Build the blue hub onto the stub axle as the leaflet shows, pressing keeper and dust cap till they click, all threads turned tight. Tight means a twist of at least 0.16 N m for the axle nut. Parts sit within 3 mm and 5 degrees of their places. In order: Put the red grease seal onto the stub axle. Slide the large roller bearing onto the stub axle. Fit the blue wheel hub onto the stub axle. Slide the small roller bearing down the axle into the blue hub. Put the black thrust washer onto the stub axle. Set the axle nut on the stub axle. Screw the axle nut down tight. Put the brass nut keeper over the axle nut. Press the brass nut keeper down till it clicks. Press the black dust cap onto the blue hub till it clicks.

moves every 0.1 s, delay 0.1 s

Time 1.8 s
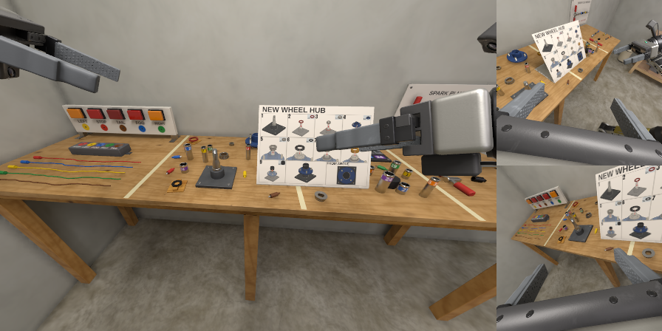C533 R538530308446548569584525548110e623546254 L452507316580548535539501408110e379540269

hold
B504500504
B513500516
B527501531
L499501502 B540502546
R499501503 B550502558
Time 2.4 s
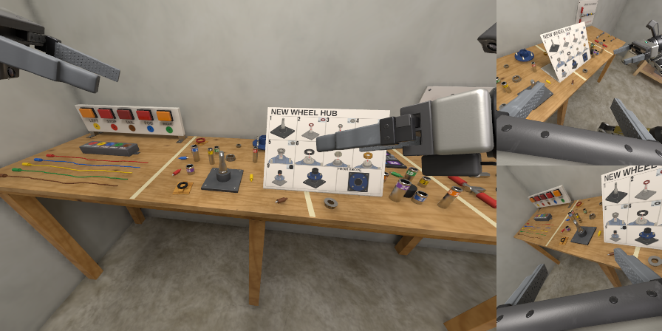C532 R538530308446548569584525548110e623546255 L452507316580548535540501408110e379540269

B557503567
L499500500 B561504571
R499500501 B562504572
B560504570
B554504564
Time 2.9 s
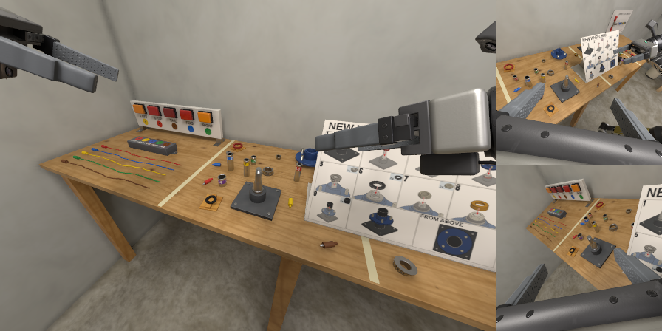C533 R538530309446548569584525548110e624546248 L452507316580548535540501408110e380540268

B546503554
L500500499 B535501541
B522500526
hold
R501499497 L501499498 B501500496
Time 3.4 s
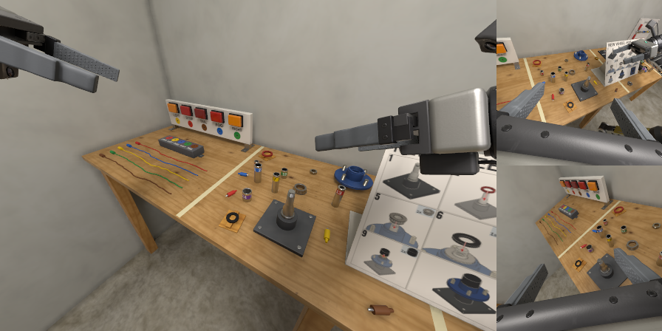C533 R538530309446548569584525548110e623546253 L452507316580549535539500408110e379540268

B499500484
B500500473
R501501501 B500500462
L501500500 B500500453
B500500444
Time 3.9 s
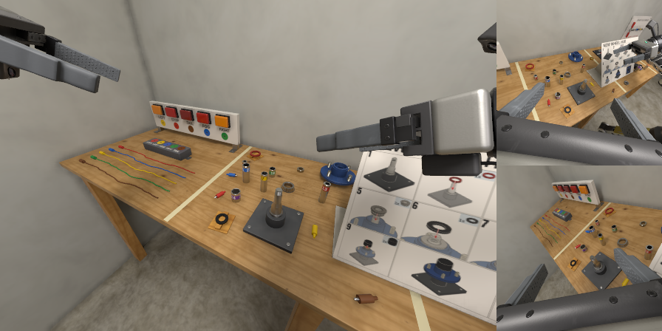C533 R538530308446548569584525548110e623546256 L452507316580549535539501408110e379540267

B501500436
B501500430
R501500500 B500500425
B500500421
B500500419
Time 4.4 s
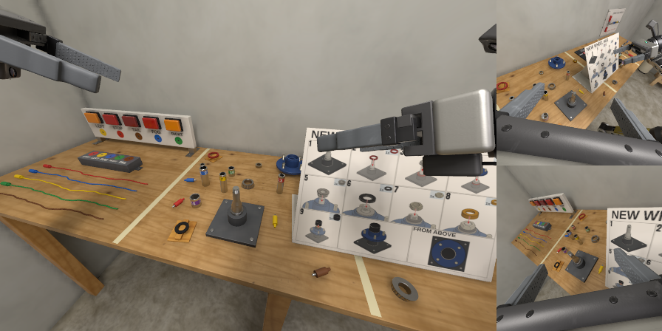C533 R539530308446548569584525548110e623546257 L453507316580549535539500408110e378540266

R500500500 L500500501 B500500419
B500500421
B500500424
B500500429
B500500435
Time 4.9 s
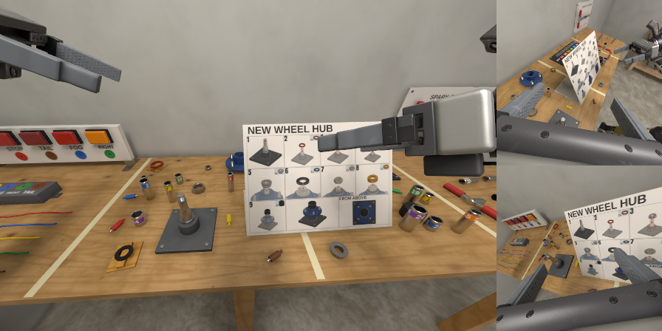C533 R539530308446548569584525548110e623546257 L453507317580549535539501408110e378540266

B500500442
R499500500 B500500450
B500500460
B500500471
L499500499 B500500482
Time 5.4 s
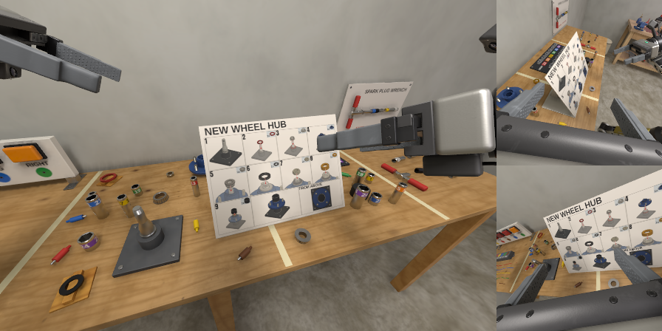C533 R539530308446548569584525548110e623546255 L453507317580549535539501408110e379540268

B500500492
R499500501
L499500500
hold
hold
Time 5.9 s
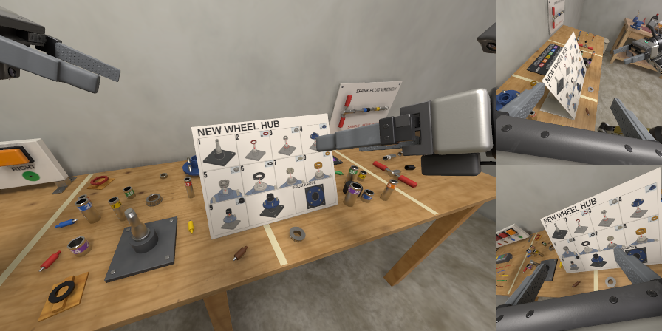C533 R538530309446548569584525548110e623546254 L452507316580549535539501408110e379540269

hold
Le498496496
Le494490488
Le492488484
Re501499499 Le494488484
Le496490487
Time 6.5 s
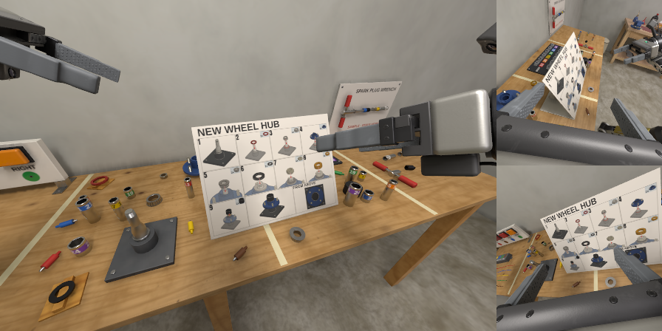C533 R538530309446548569584525548110e623546254 L452508316580549535539501408110e378538265

Re500499500 Le497492490
Le499494492
Le499495493
hold
Re500500501 Le499495494
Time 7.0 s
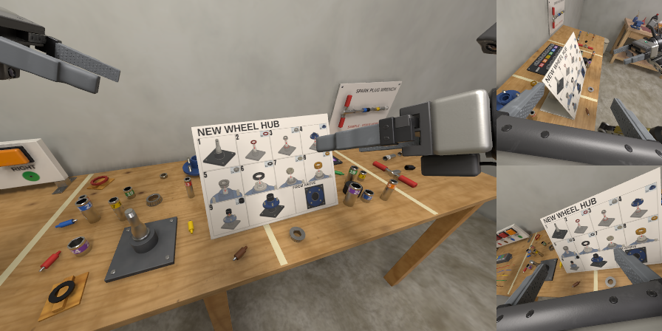C533 R538530309446548569584525548110e624546254 L452508316580549535539501408110e376533260

hold
Le500497495
hold
Le500497497
hold
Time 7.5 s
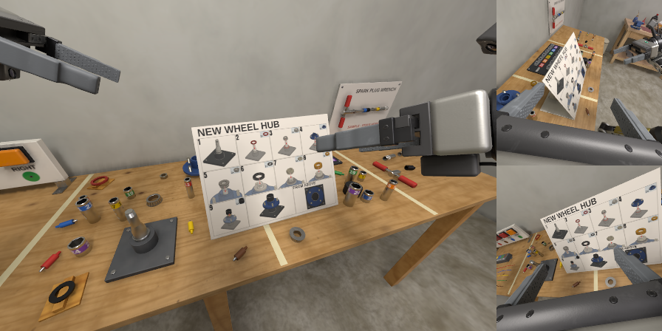C533 R538530309446548569584525548110e624546254 L452508316580548535539501408110e375532258

hold
hold
hold
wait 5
L491507507500496501500
L480514514499491501464
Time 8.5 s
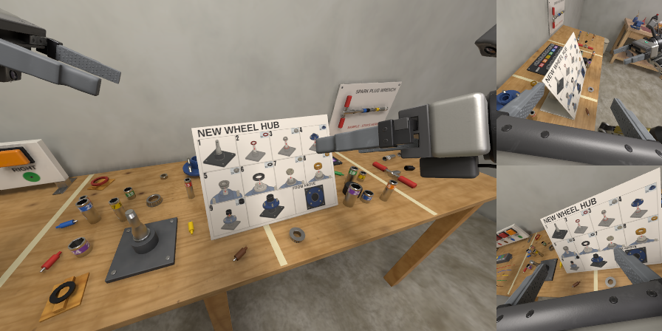C533 R538530309446548569584525548110e624546254 L452508317580549535540501408110e375532257

L469521521499486502500
L462525525499483502500
L459528527498481503500
L458529528498481503500
L458529528498481502500
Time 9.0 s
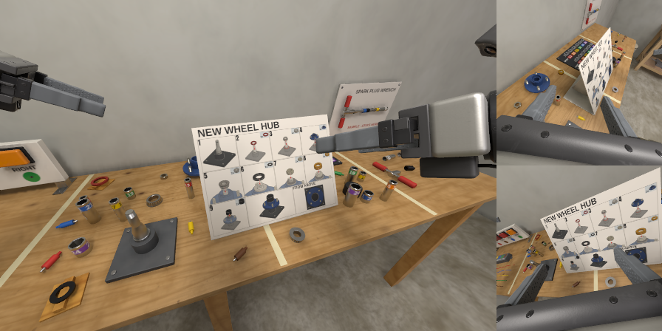C533 R538530309446548569584525548110e624546254 L434521329565553555564500423074e373534247

L458530528498481502500
L458530527497480502500
L458531526497481502500
L459531525498482502500
L459531525498482502500
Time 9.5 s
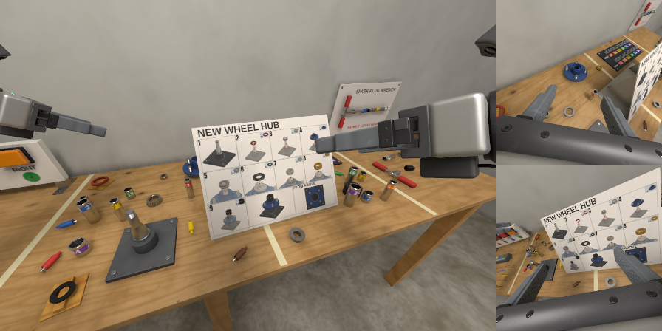C533 R538530309446548569584525548110e624546254 L409539345539558572588500452074e373534240

L461531524497482501500
L462531523497483501500
L463530522498483501500
L465530521498484501500
L466530520498485501500
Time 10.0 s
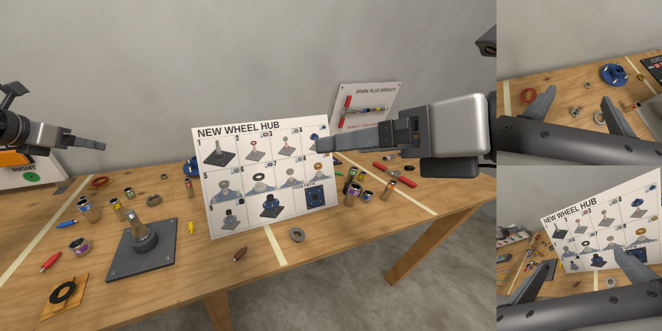C533 R538530309446548569584525548110e624546254 L391553356517561577598500479074e373534243

L467529519498485500500
L468528518498485500500
L470527517498486500500
L471527516498487500500
L471527516498487500500
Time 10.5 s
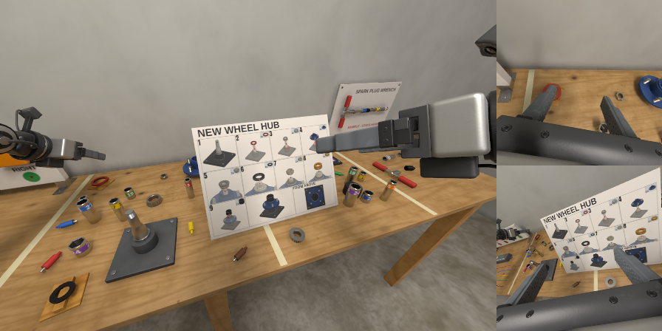C533 R538530309446548569584525548110e624546254 L374569366496565576600500505074e374536251

L472525516498487500500
L474523515498488500500
L478520512498490500500
Re500499500 L482517509499492500500e505502515
L490509505499495500500
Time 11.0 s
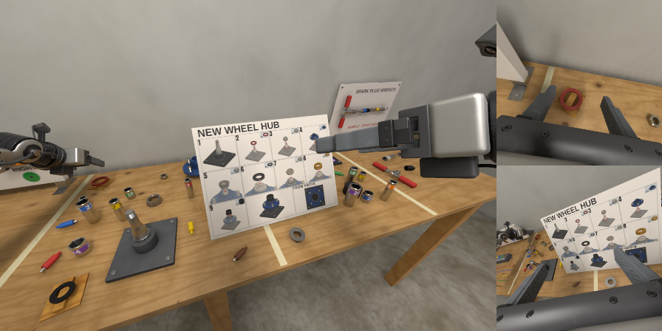C533 R538530308446548569584525548110e624546253 L361581373481567571597500526074e376540262

hold
hold
L500500500
L499502501
L499509504501503500500
L499517506501505500500
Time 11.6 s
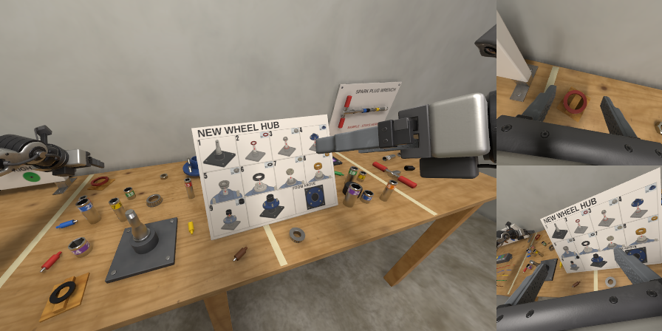C533 R538530309446548569584525548110e624546253 L359583374479568570596500529074e377540264

L498523508500506501500
L498524508500506501500
L499522506500505500500
L499519504500503500500
L500516502
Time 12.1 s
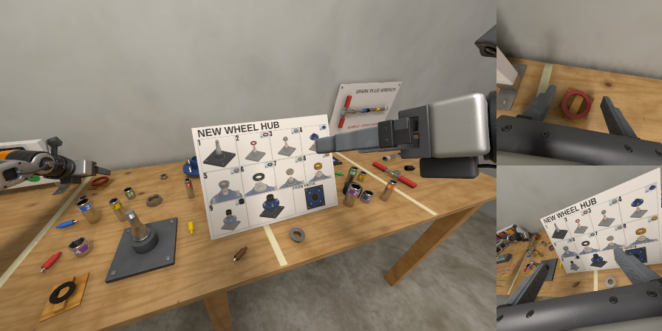C533 R538530309446548569584525548110e624546253 L358595378486567573598500518074e380544269

L500513500
L500507500
hold
hold
L500500500500500500460
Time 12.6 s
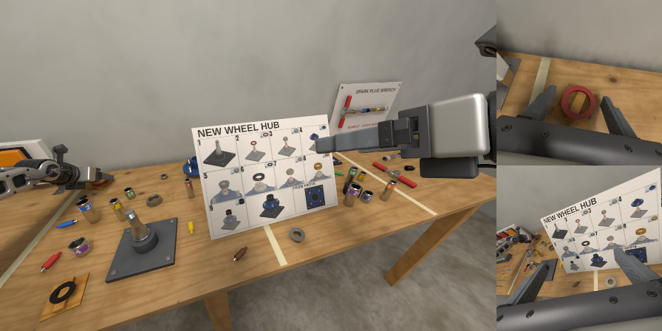C533 R538530309446548569584525548110e624546253 L358599379486567573598501518074e380545270

L500500500500500500460
L500500500500500500460
L500500500500500500490
L500500500500500500490
L500500500500500500490
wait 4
L503489497500502500500
L509478493500504500500
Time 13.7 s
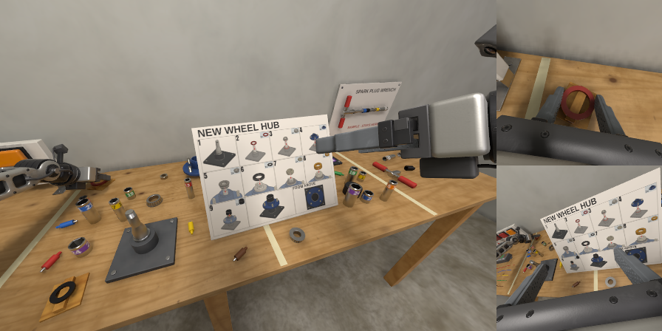C533 R538530309446548569584525548110e624546253 L358599378487567573598501518051e380544269

L520472484500508500500
L530473477500512499500
L536476472500515499500
L539477470500516500500
L540477469500516500500
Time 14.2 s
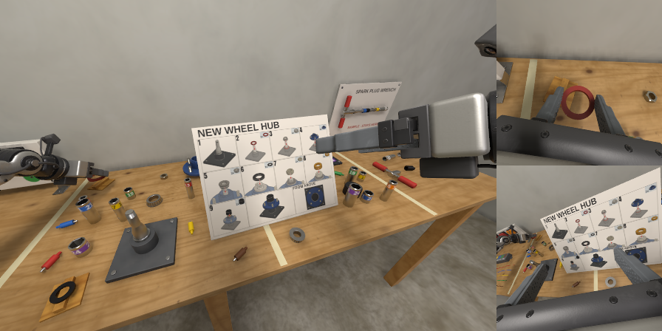C533 R538530309446548569584525548110e624546253 L369587369499567574600500502051e375539258

L540478468500516499500
L540478468500517499500
L541478467499517499500e497496473
L541478467500517500500
L542479467500517500500
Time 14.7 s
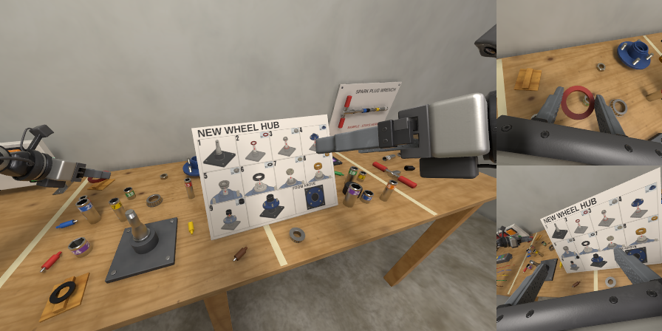C533 R538530309446548569584525548110e624546253 L390575352520567571596500473051e373534241

L542482466499517499500
L542483466499517499500
L541486466500517499500
L541489467500517500500
L540494467500517500500
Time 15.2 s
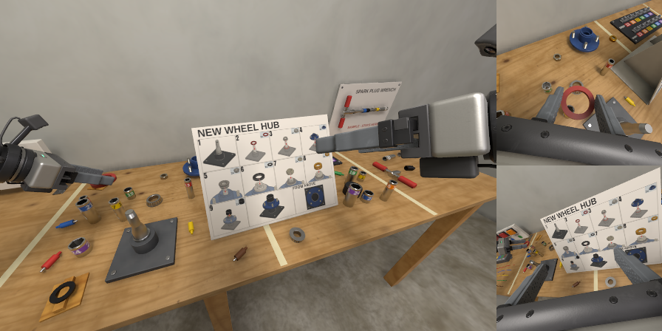C533 R538530309446548569584525548110e624546253 L412565334540567562584500446051e373532230

L538498468500516499500
L535502469500515499500e501505489
L532506472500514500500
L526508478500511500500
L519509484499508500500
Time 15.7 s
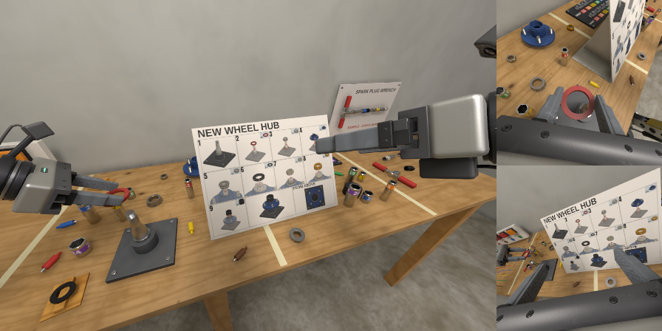C533 R538531309446548569584525548110e624546253 L431565318556567549565501424051e374533224

L510505491499505499500
L504502497
L500500500500500500500
hold
hold
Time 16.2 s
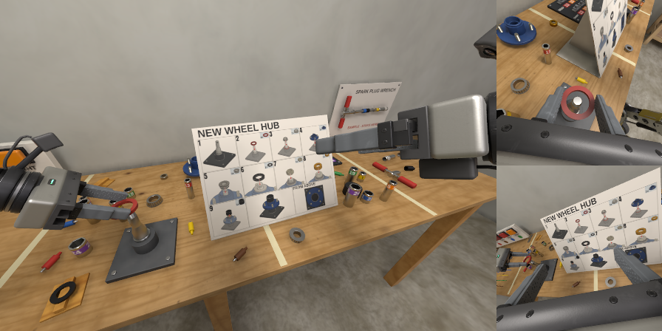C533 R538531309446548569584525548110e624546253 L437568313560567544559499419051e374533224

L502503501
L504508502501500501500
L504515502
L502521501
L500524500
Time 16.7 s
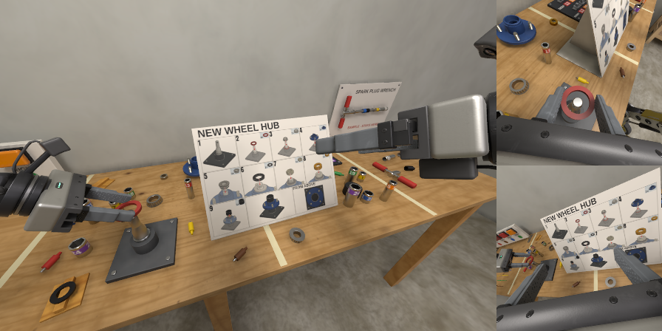C533 R538531309446548569584525548110e624546253 L438572314559567544559501419051e374533225

L499523500
L499521500
L500518500
L500516499
L500515500
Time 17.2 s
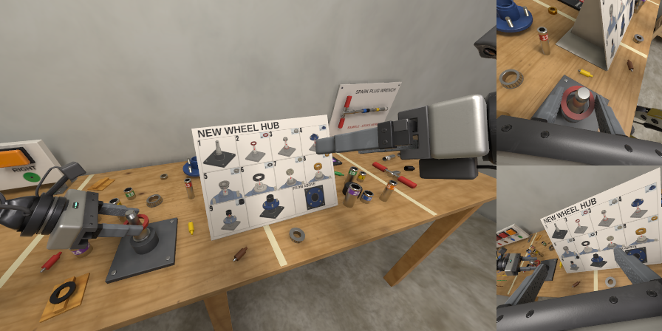C533 R538531309446548569584525548110e624546253 L438582314559567544559501420051e374532226

L500514500
L500512500
L499511500
L500510500
L501510500
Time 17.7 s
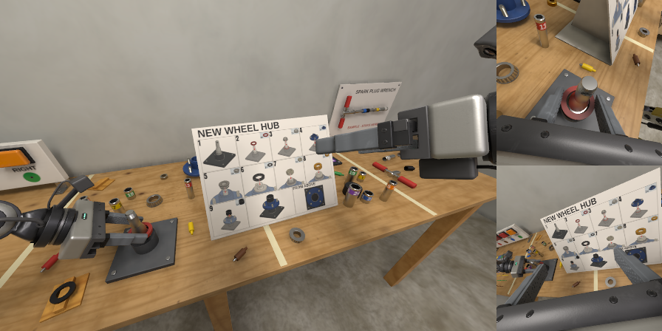C533 R538531309446548569584525548110e624546253 L438590314559567544559501420051e373532229

L501509501
L501510501
L501511501
L501512501
hold
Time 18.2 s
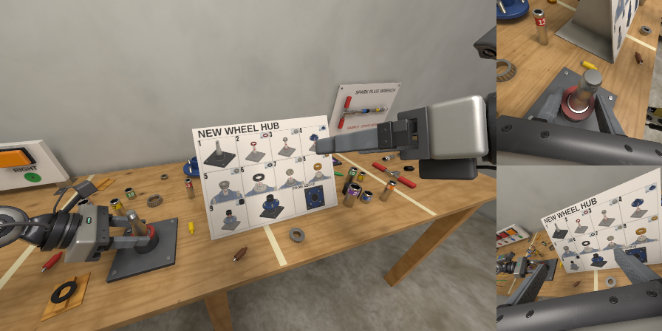C532 R538531309446548569584525548110e624546254 L438592315560566545559501420051e373532230

hold
L500506501e500504502
L500502501499500502523
L500500500
hold
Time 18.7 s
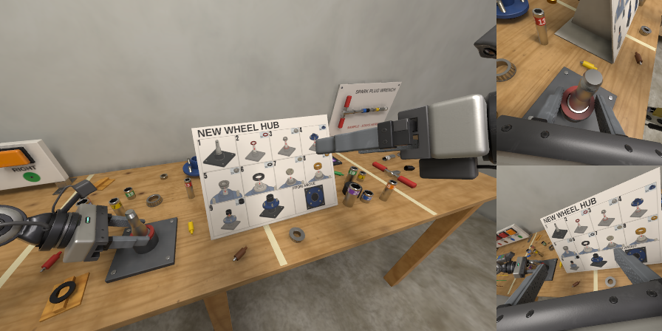C533 R538530309446548569584525548110e624546253 L438592314559567544559500420073e373533229

L500499500
hold
hold
hold
L500488500
L500476500
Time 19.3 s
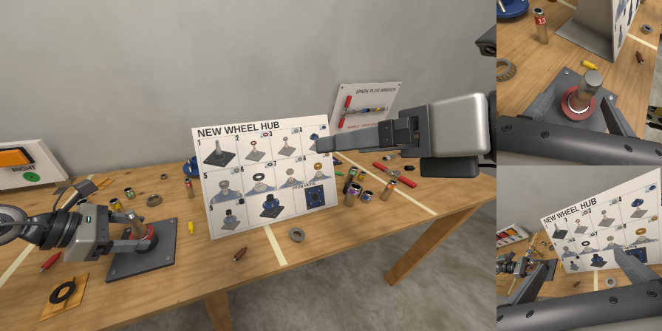C533 R538530309446548569584525548110e624546253 L438591314559568544559501419074e373533229

L500468500
L500464500
L500460501
L499460503499500501500
L495469512496499505500
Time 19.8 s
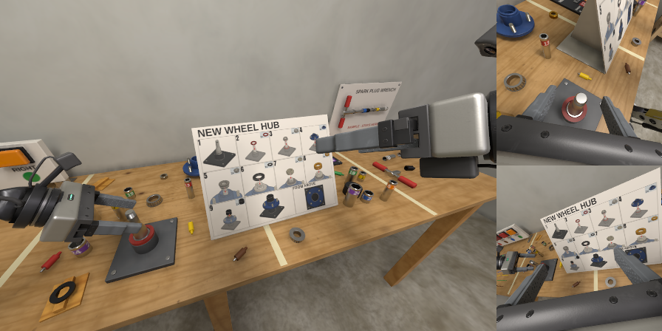C533 R538530309446548569584525548110e624546253 L438575315559568544559501420074e374532226

L491480523492497510497
L489493529489496513500
L488503530489496514500
L488509529489496514500
L487511529489496514500
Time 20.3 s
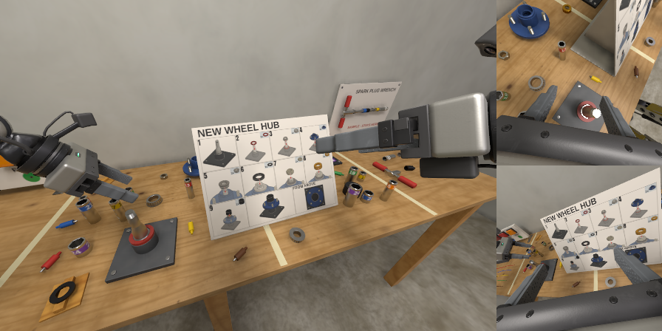C533 R538530308446548569584525548110e624546253 L433566326544583536563500422071e373534245

L487514530488496514500
L487516529488496513500
L488519529488496513500e518504545
L488522528488496513500
L488523527489496513500
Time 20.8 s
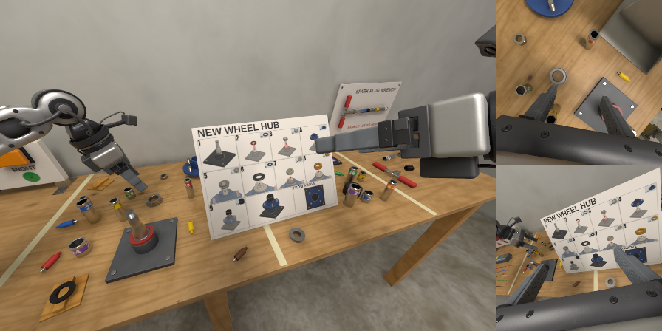C533 R538530309446548569584525548110e624546253 L427574341520596518569499427071e380538271

L488525525489497512500
L490521520491498509500
L494516514494498507500
L497509507
hold
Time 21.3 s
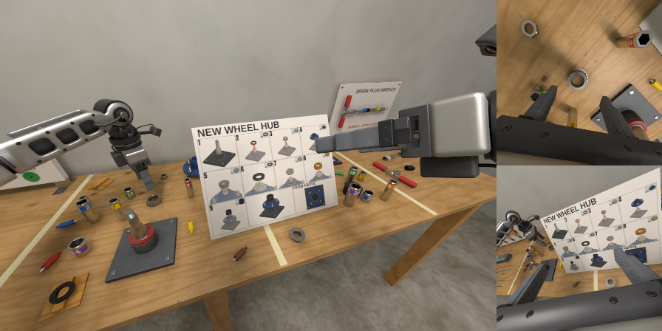C533 R538530308446548569584525548110e624546253 L421584353501600500573499431071e392540287

hold
L500500500500500500500
hold
L500500500
L500502500
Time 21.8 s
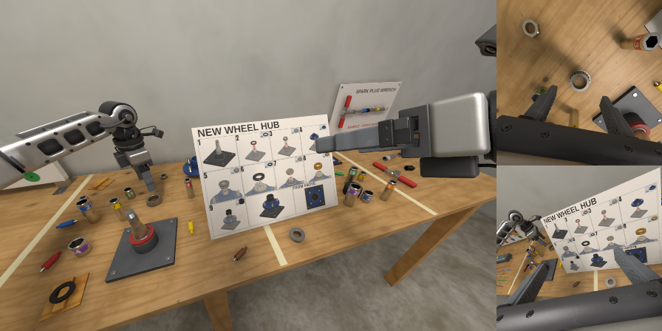C533 R538530309446548569584525548110e624546253 L421585354500600500573500432071e392540288

L500511500
L500522500
L500527500
L500527499
L500524500
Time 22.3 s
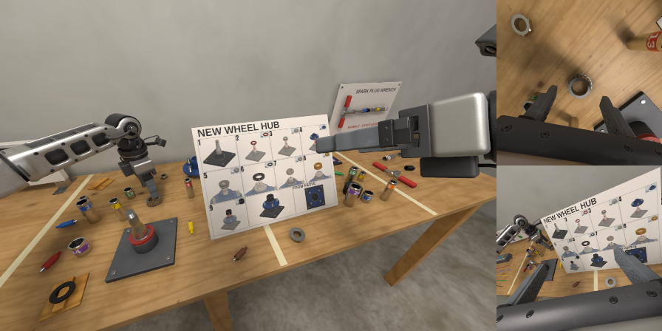C533 R538530309446548569584525548110e624546253 L421594354500600500573500432071e392543288

L500521500
L500517500
L500513500
L500508500
hold
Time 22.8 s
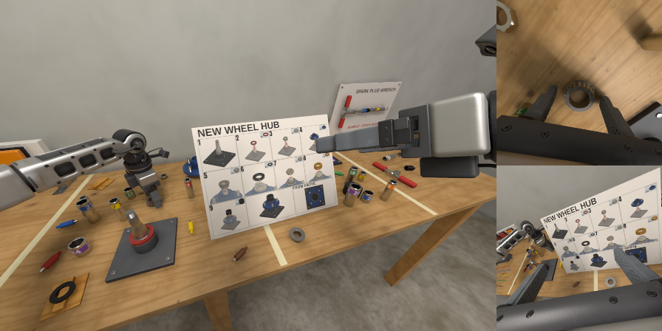C533 R538530309446548569584525548110e624546253 L421604353500600500573500432071e392546287

hold
L500499500500500500460
L500499500500500500460
L500500500500500500460
L500502499500500500490
